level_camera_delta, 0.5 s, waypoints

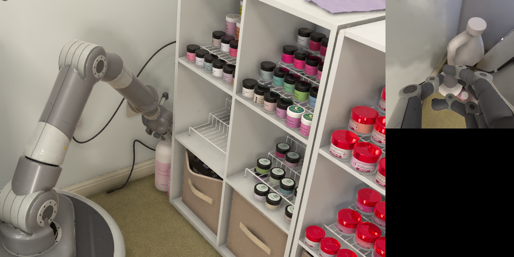R -42 996 1632, 29 79 54, 88 0 -47, 27, tips 0 -25 177, 30 -6 165, 0 26 179, -30 -23 136. Camera 1247, 3 51 86, 100 -6 0

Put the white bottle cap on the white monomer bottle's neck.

R499504500500521500485t500511497i500501501m500484495r500500501
